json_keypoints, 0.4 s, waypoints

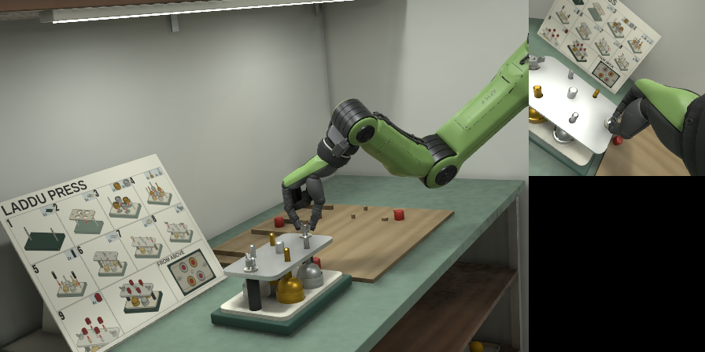R 536 -487 128, 3 -2 -100, 29 -96 3, 5, tips 15 32 124, 16 58 126, 7 45 62, -10 43 56. Base. Camera 1592 401 521, -72 -67 -21, -66 74 -10
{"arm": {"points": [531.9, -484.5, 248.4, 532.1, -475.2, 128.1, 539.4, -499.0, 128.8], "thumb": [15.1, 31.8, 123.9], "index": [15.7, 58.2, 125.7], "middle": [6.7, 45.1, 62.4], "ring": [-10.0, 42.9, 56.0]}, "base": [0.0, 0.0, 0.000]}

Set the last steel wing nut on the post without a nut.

{"arm": {"points": [531.2, -483.5, 243.6, 532.7, -477.1, 123.3, 538.8, -496.1, 124.1], "thumb": [16.1, 41.6, 121.1], "index": [17.1, 47.2, 122.1], "middle": [6.7, 45.0, 62.3], "ring": [-10.0, 42.1, 55.7]}, "base": [0.0, 0.0, 0.001]}
